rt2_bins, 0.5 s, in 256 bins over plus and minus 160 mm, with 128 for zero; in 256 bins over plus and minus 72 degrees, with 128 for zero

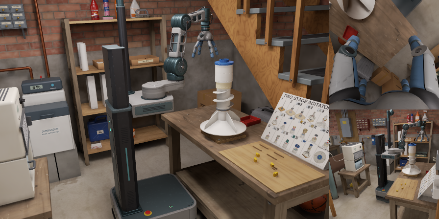R 519 187 451, 0 0 -100, 0 100 0, 160, tips 0 -93 158, 93 0 158, 0 93 158, -93 0 158. Base. Camera -455 -1583 712, 33 89 -31, 93 -36 -5

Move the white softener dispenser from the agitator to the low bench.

0 128 129 128 128 128 128 0 128 128 128 128 128 128 128 128 128 128 128 128 134 128 124
